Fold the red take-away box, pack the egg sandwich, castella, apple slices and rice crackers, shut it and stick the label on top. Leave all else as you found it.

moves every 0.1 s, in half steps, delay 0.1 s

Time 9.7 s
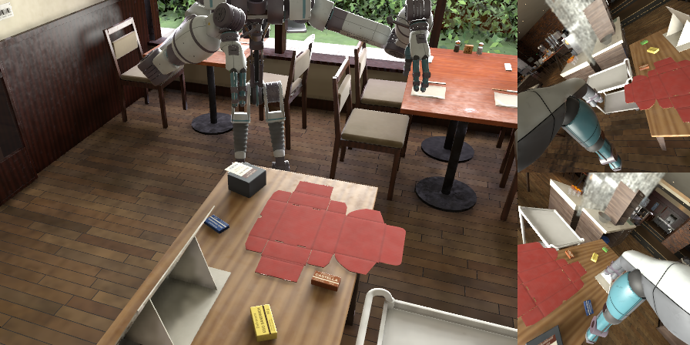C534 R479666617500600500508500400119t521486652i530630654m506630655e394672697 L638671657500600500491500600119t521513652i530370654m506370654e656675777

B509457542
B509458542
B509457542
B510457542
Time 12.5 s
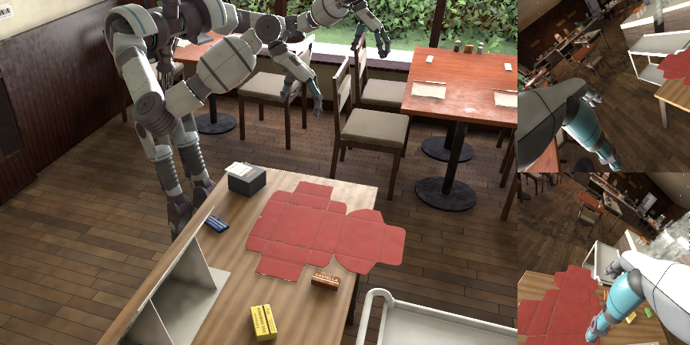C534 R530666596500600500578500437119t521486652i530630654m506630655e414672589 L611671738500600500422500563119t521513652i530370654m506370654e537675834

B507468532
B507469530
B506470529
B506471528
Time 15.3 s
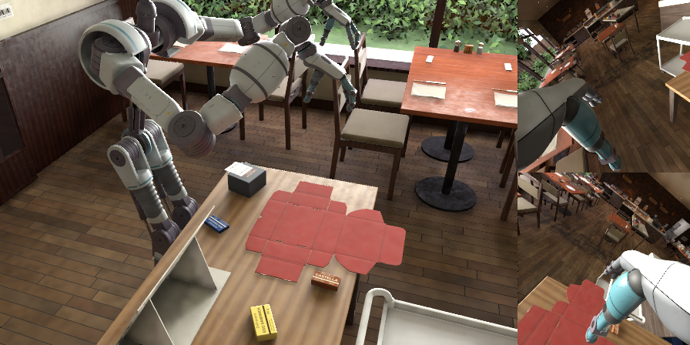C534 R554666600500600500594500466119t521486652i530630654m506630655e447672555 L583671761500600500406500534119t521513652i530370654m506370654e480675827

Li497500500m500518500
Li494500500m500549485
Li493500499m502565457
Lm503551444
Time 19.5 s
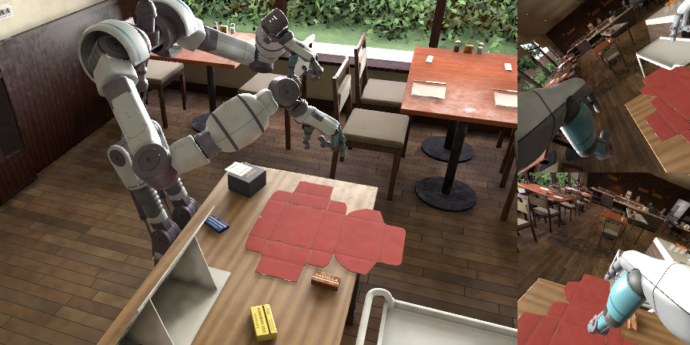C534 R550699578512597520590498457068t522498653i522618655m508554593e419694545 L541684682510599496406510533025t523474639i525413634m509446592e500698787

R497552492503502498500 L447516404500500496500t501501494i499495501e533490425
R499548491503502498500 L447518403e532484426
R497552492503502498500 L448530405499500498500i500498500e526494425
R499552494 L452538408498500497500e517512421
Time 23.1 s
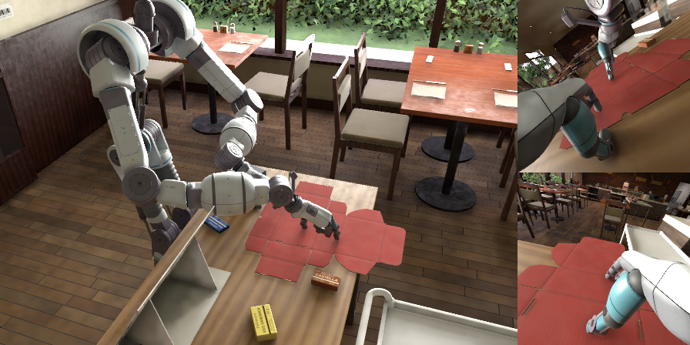C534 R550778569516594531589500454070t525497653i522619654m508554593e404722557 L505783609523597492408524532027t524475633i525409635m509446593e482733737

R497540507 L510474496498500497500
L510470496498500497500e513490499
Rt493503500 L512468497500500496500e515488498
Rt493503500 L515462493499500494500e515488498
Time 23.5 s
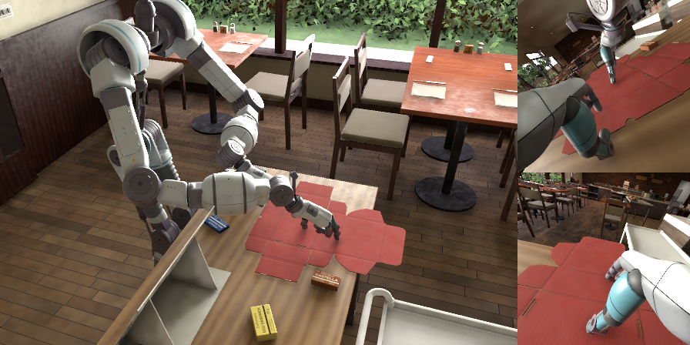C534 R550778569516594531589500454070t524497654i521619654m508554593e404722557 L506779609524597492409525532026t524474634i525409635m509446593e483733737

Rt492503500i499497501 L520460490498506497500e518484503
Ri500497501 L524462490499510498500e523478507
Rt492503500 L521474492
Rt494502500 L511490495500504500500
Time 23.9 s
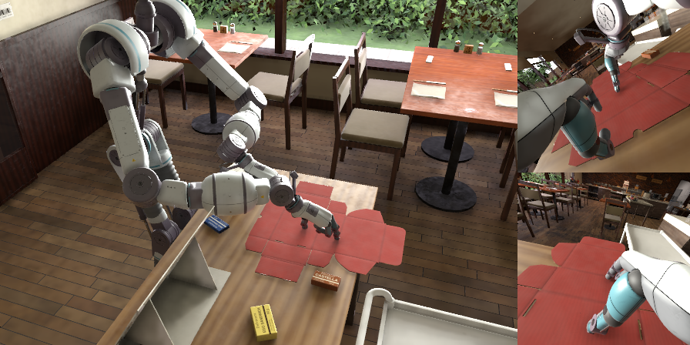C534 R550778569516594531588500453069t523497654i521619654m508554593e404722557 L509771608526596490411528535026t524474634i525409635m509446593e487729738

Rt497505500i500494501m500500498 L505500497
Rt498510501i500490501m500499496
Rt498513502i500487502
Rt498511502i501488502m500500496
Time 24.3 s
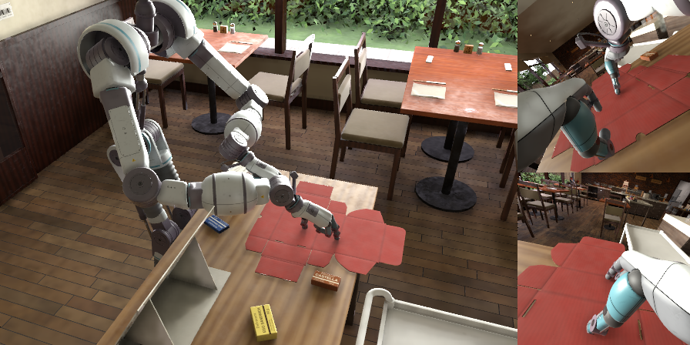C534 R550778569516594531588500453070t524497653i521619655m508554591e404722557 L510770607526596489411528536026t524474634i525409635m509446593e488729738

Rt497509501i500490501m500500496 L507500496
Rt497513501i500487501m500500496 L508500495
Rt498519501i501481501m500500496 L510500496
Rt498518501i501483502m501500496
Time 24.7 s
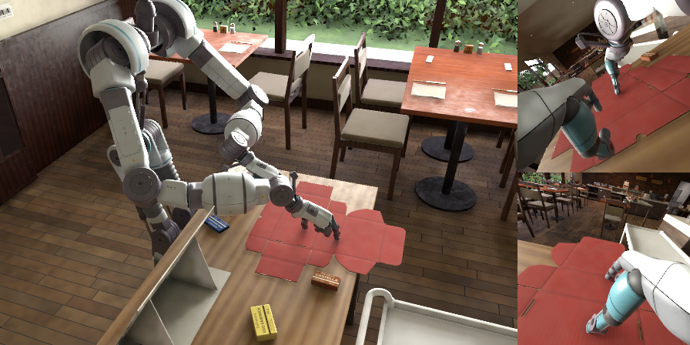C534 R551778569516594531589500454069t524497654i522618655m508554586e404722557 L511770607526596489411528536026t524474634i525409635m509446593e488728738

Rt497515501i500485502m501500496
Rt497512502i500488502m500500497 L503502498
Rt497509501i500490501m500501497 L502504499
Ri500491501 L478516507500494504500
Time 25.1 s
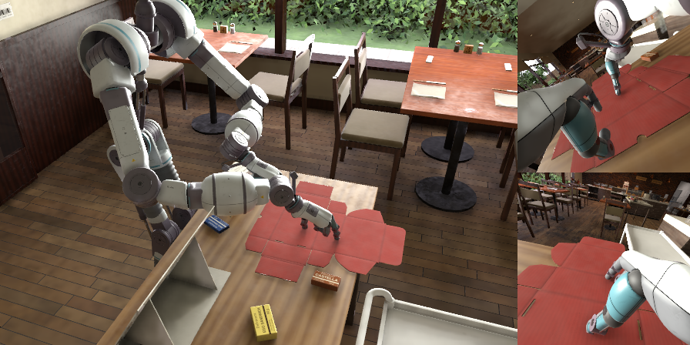C534 R550778569516594531589500454069t525497653i522619655m509554581e404722557 L511770607526596489411528536026t524474634i525409635m509446593e488728738

Rt497512501i500488501m500502499 L454530517503490508500e477524500
L456546516e475524501
Rt497511501i500490501 L481552507504496502500e482518502
Rt497509501i500491501 L498550501e486514500
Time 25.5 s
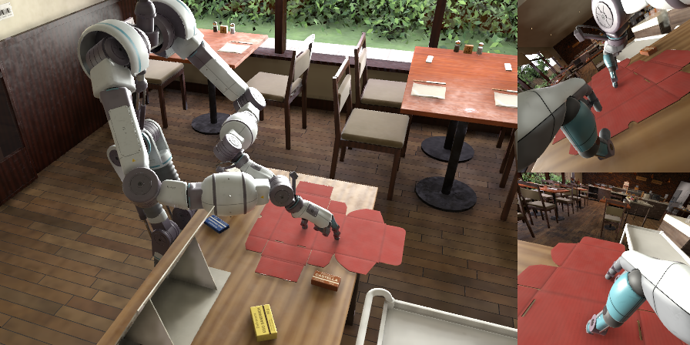C534 R550778569516594531589500454070t525497653i522619654m509556579e404722557 L504775610523597491409525533026t524474634i525409635m509446593e484732738

Rt497507501i500493501 L505542497e490510499
Rt497505501i500495501 L510526494e496502500
Rt497504501i500496501m500499502 L516512492e502498499
Ri500497501m500499504 L527508490t501501500e505494497
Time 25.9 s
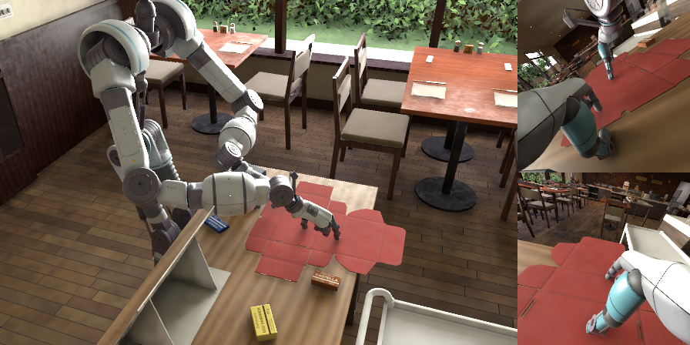C534 R551778569516594531589500454071t525496653i522619654m509556579e404722557 L503782610523597492408524532026t524474633i525409635m509446593e482734738

Rt497505501i500495501m500499504 L533508489e508494495
Rt497508501i500491501m500500502 L528508492
Rt497513501i500486502m500500499
Rt497516501i500483502m500500497 Lt501498500
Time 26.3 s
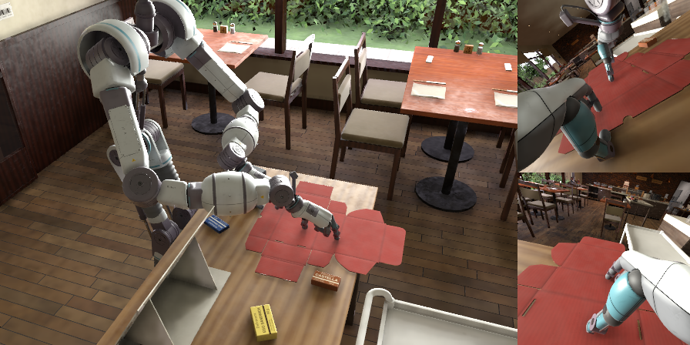C534 R550778569516594531589500454069t525497654i522619655m509555583e404722557 L507782608522597493408523533029t524476633i525409635m509446593e483733737

Rm500501497
L514508496499500498500
Rt498515501m500500498 L514500496t501497499
L514490496498500497500t501496499
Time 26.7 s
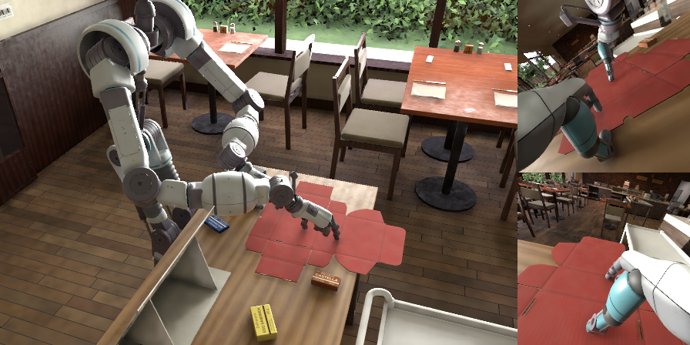C534 R550778569516594531589500454070t524498654i521619655m509556580e404722557 L507782608522597492408523533029t524476634i525409635m509446593e483733737

L514482496
Rt497514501i500485501 L514476496498498497500t501495498
Rt497513501 L517474494500498496500t501494497
Ri500486501m500501500 L519470493500500496500e514486496
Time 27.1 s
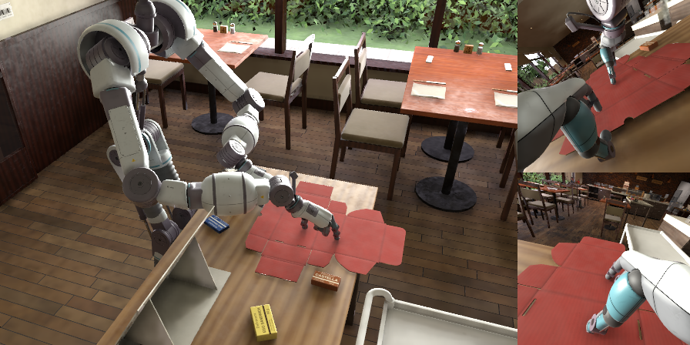C534 R550778569516594531589500454070t525497653i521619655m509555579e404722557 L507779609524597491409525532029t524477635i525409635m509446593e484732737

Rt497511501i500488502 L524466490498504497500t501493497e522480501
Rt497508501i500491502 L530466488498510497500t501493497
Rt497506501i500493501 L525478491t501495498
Rm500499501 L510494496t500502501
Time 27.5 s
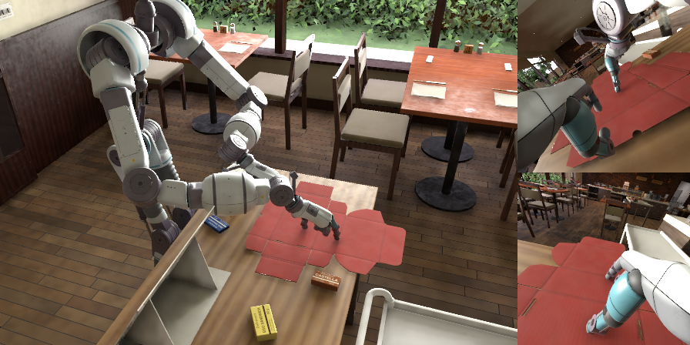C534 R551778569516594531589500454071t524497653i521619655m509556579e404722557 L511771607527596490411528535024t525471632i525409635m509446593e487729737

Rt497510501i500491501 Lt499504501
Lt499503501
Rt497508501i500492501
Rt497507501i500493501m500501499
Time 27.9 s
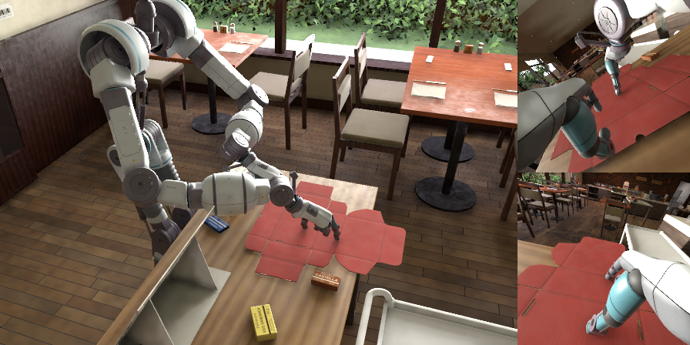C534 R551778569516594531589500454070t524496653i521619655m509555579e404722557 L512770607526596489411529536026t524474633i525409635m509446593e488728738

Rt497506501i500494501m500501500 L503504498
Rt497505501i500495501m500500501 L502506499
Rm500499502
Rt497506501i500494501m500499502
Rt497508501i500492501
Rt497510501i500489501m500500499
Rt497511501m500501498 L489508505501498502500
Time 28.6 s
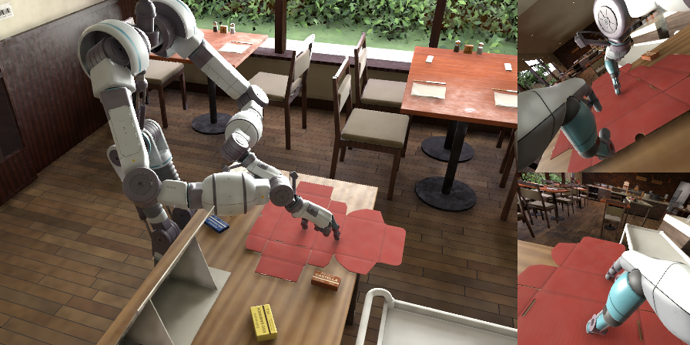C534 R551778569516594531589500454070t524497654i521619655m509555581e404722557 L512771607526596489411529536026t524474633i525409635m509446593e488729738

L458518517501494506500
Rt497510501i500491501 L443534522503492508500e473526503
Rt497508501i500493501m500500499 L459550514503494505500e477522500
Rt497506501i500493501 L486554504e483516499
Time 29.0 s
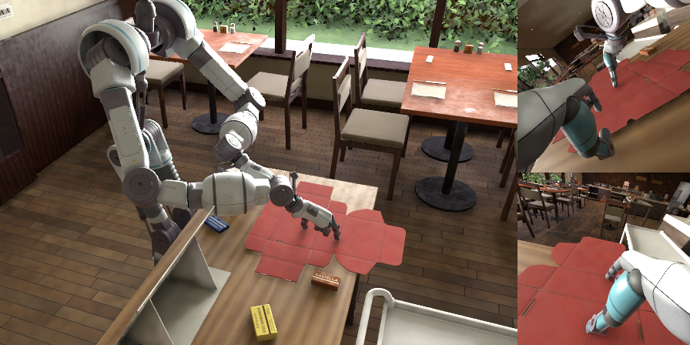C534 R550778569516594531589500454070t524497653i521619654m509556579e404722557 L503775610524597491409525533026t524474633i525409635m509446593e484732739

Rt497504500i500495501m500500501 L503550498e487512499
Rt497503500i500496501m500499503 L511534495e493504497
Ri500497501m500499505 L516518492
Rt497502501m500499505 L524512492
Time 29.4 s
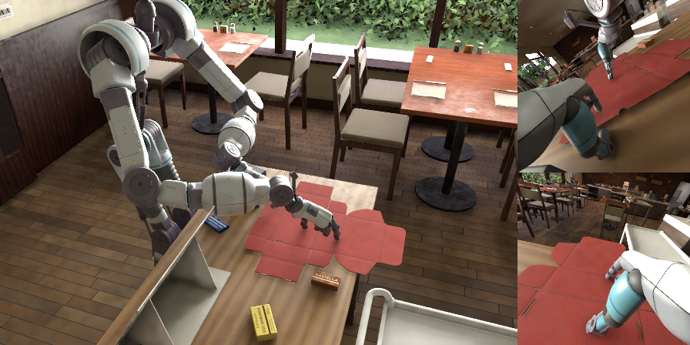C534 R550778569516594531589500454070t524497653i521619654m509555581e404722557 L503782610523597492409525533026t524474633i525409635m509446593e482734738

Ri500498501m500500504 L533512489
Rm500500504 L535506488t501501501
Rt497505501i500494501 L524498492
Rt497511501i500489501m499500500 L512488497
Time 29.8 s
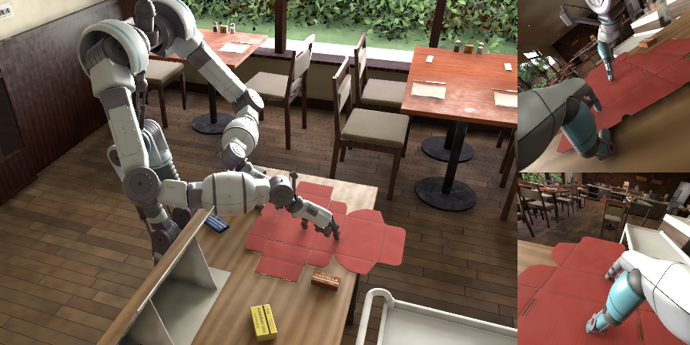C534 R550778569516594531589500454069t525497654i521619655m509555587e404722557 L507782608522597492408523533027t524475633i525409635m509446593e483733737

Rt498519501i501480501m500500497 L511480498498498497500e510492501
Rt498525501i502474501m500500496 L512474497497498495500
Rt497524501i501476501m500500496 L513474494499500494500t500498499
Rt497521501i501479501m500500496 L516470492500502496500
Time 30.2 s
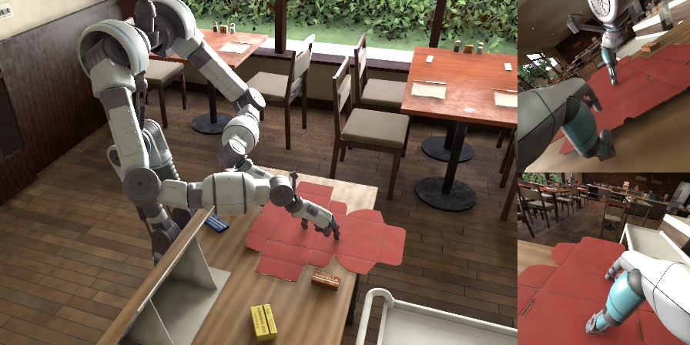C534 R551778569516594531589500454069t525497654i522618655m509555584e404722557 L508778608525596491409526532029t525476634i525409635m509446593e484732737

Rt497519501i500481502m500500497 L522464491499508498500
Rt497517501i500483502m500501497 L522468491499510498500t500497498
Rt497514501i500485502 L517482494t499496498
Rt497513501i500487501
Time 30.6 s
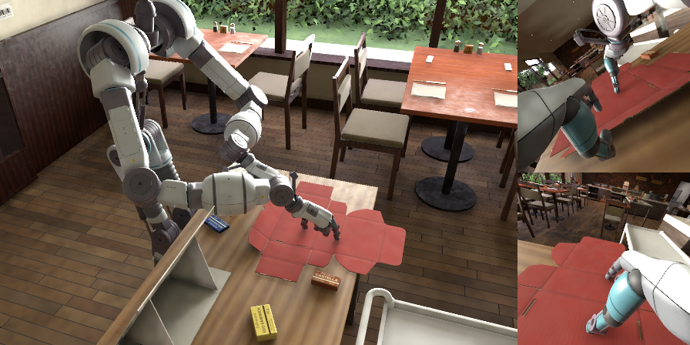C534 R551778569516594531589500454070t525497653i521619655m509555579e404722557 L511771607526596489411528536028t525476634i525409635m509446593e487729738

Rt497512501i500488501 L508502497
Rt497511501i500489501
Rt497508501i500491501 L516496495498504501500t499496498e511490503
Rt497506501i500493501 L529482489498510501500e523478507
Rt497504501i500495501m500500501 L546472483499516498500e531468509
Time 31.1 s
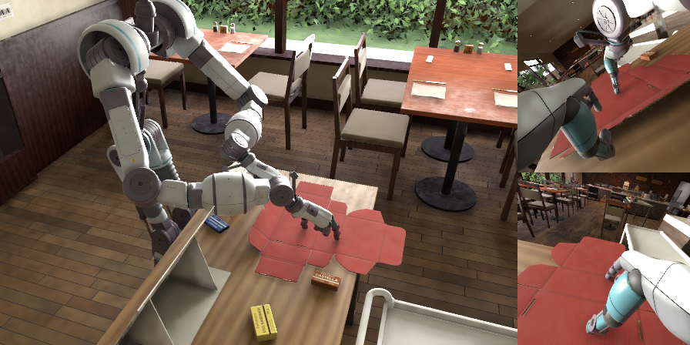C534 R550778569516594531589500454070t525497653i521619654m509556579e404722557 L511771607526596489412528537028t524475634i525409635m509446593e488729738

Rt497503501i500496501m500499503 L557474478499518498500e532464510
Rm500499505 L561486476498520497500e531468511
Rt497505500i500494501 L563496477496520493500e525472513
Rt497510501i500490502m500500501 L561510476496520498500e522474510
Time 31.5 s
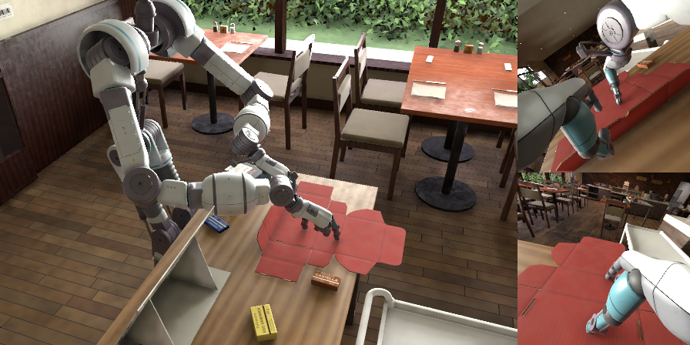C534 R551778569516594531589500454070t525497654i521618655m509555582e404722557 L520765603526595485417530547026t524473632i525409635m509446593e494722740

Rt497515501i500485502m500500498 L562518475501520509500t500499500e526468500
Rt497513501i500486501m500501497 L556528477503518517500e527468495
Rt497514501m500501497 L547534480503516520500t500500501
Rm500501497 L537536484502514518500
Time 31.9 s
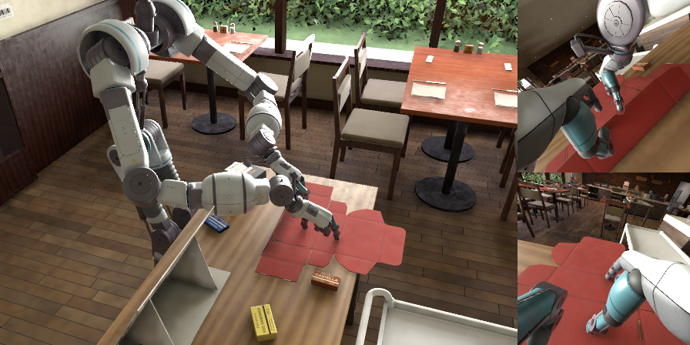C534 R551778569516594531589500454070t525497653i521619655m509555582e404722557 L531768598520596482423527558025t524472632i525409635m509446593e499716739

Rt497512502i500488502 L529534489500510512500
Rt497509501i500491501 L513520494499502503500t501502502
Rt497506501i500493501 L492496505497494492500
Rt497508501i500491502 L468480513495488484500t500502503
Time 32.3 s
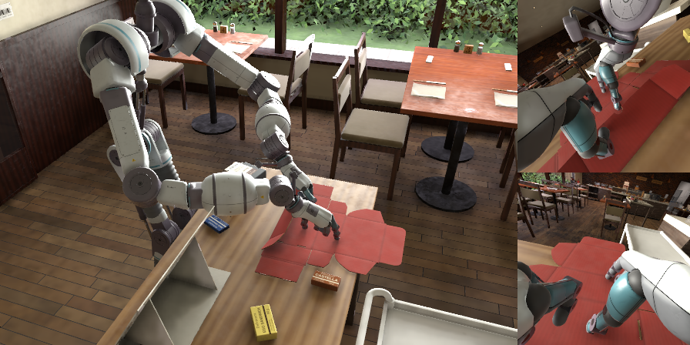C534 R550778569516594531589500454070t525497654i521619655m509556579e404722557 L535772597511598482425520563025t524472632i525409635m509446593e501713738

Rt497507501 L452472521493482478500t500503502e474534519
Ri500493501 L444478523496478482500e470536509
Rt497511501i500489501m500500501 L444496521500476493500e469536496
Rt497517501i501483501 L455498519504480502500e480524494
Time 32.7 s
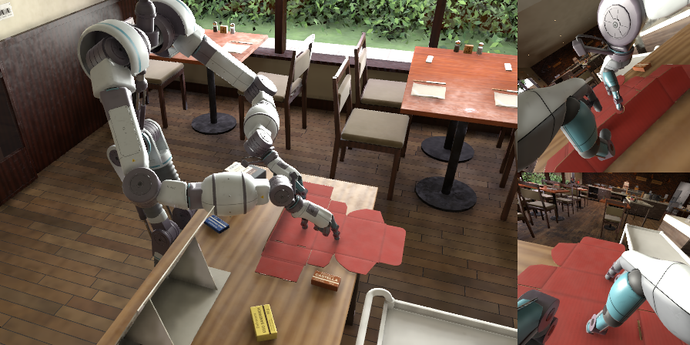C534 R551778569516594531589500454070t525497654i521618655m509556579e404722557 L527767600525595481422531554028t524475634i525409635m509446593e496719741

L477470519e500502504
Rt497515502i500485502m500500499 L497454518t500499499e512486511
Rt497513502i500488502 L505470511
Rt497510501i500490501 L504492502
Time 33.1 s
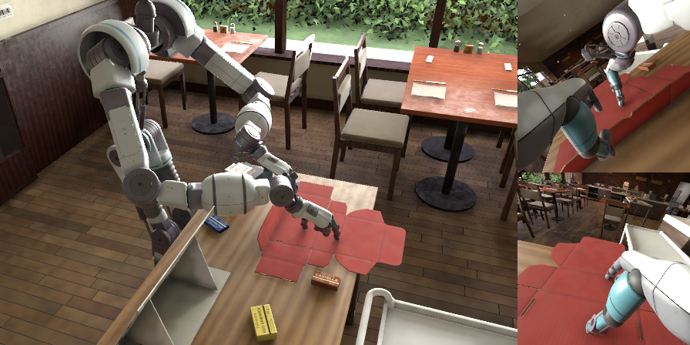C534 R551778569516594531589500454071t525496653i522618655m509556579e404722557 L520762605526595484417530547028t524475634i525409635m509446593e495721742

Rt497512501i500489501
Rt498517501i501483501
Rt497516502i500484502
R495528508t497515502i500486502m500500501 L500504507499496506500t500497500i500503500
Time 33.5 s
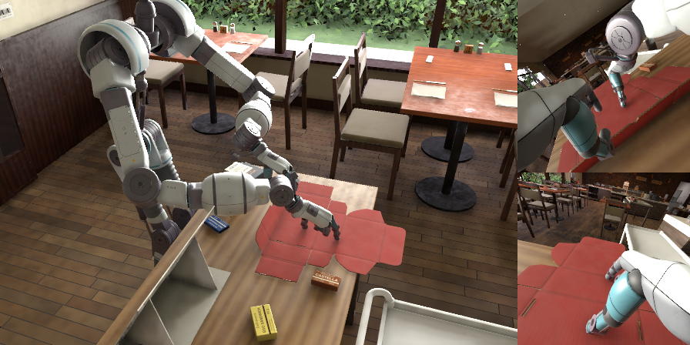C534 R551778569516594531589500454071t525496653i522618655m509556579e404722557 L520761605526595484417530547027t524474633i525409635m509446593e495721742

R495504508t497509501i500492501m500499506 L491508527497486514500t500493500i501506501
R483488506t497502499i499500500m500498514 L483510544496478519500t500490500i501509501
R455484504t497501499i500502500 L477508550495476522500t500494500i499500500
R429486499t499500500i500498500m500500507e426494473 L473508552495476522500t500498499i500504498m500500498e479516527
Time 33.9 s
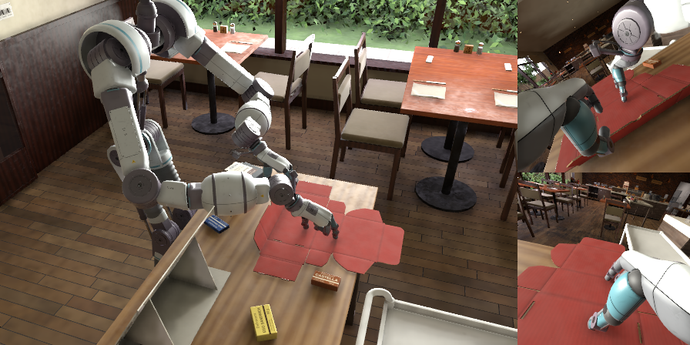C534 R550777570516594530589499453061t523503654i521614655m509554586e402722557 L518762610519597484411524539018t524468633i526415636m509446593e493724745

R416496501t500517501i502480501m500501499e420490470 L473512552496474524500t500506500i500502500m499500500e479516527
R418504504t499501500i500500499m500500501 L473516552496474524500t500502500i501505500m500500501
R424514510t500497499i500504499m500500501 L478516551496474524500t500498500i501504500m500500501
R439526512 L475518551496476524500i500503500
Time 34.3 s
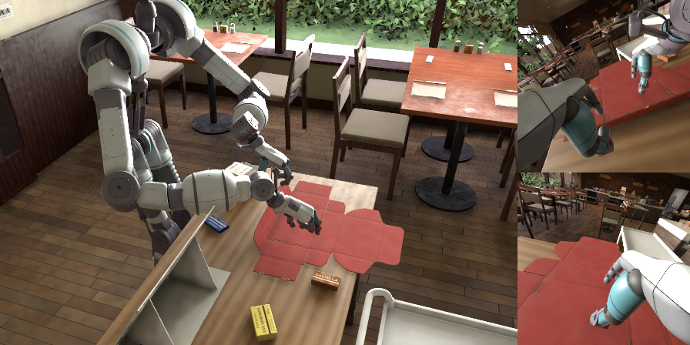C534 R534774570519594528588496453049t522510654i522606656m509554591e387721551 L513763621507598482403510522017t524469633i526418635m508446593e489727751

R465534508 L476524553497476525500t500495500
R489538505 L481536545498480520500t500496499i500504499m500500499e474518530
R498538501 L494556528500488512500t501490496i502511495m500500496e479514523
R499544503t499500500 L499560510t500501500i500499500m500500501e482512513
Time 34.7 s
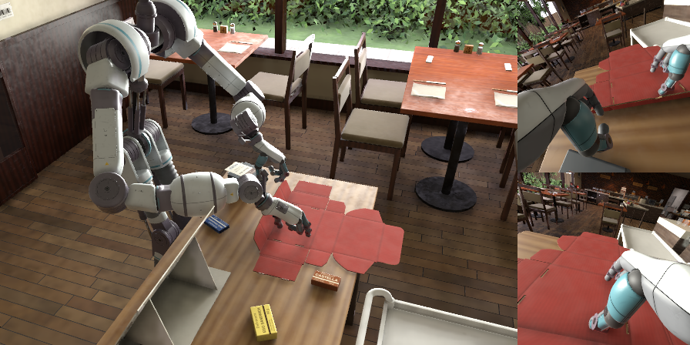C534 R527777571519594529588496453061t522503653i522613655m509554593e379721550 L508766631494598479400495505009t524463633i526422635m508446593e483731758

L504538502501498502500t499502501m500500502
Li498492504
Rt496500501 Li499496502
L503506498t500500501
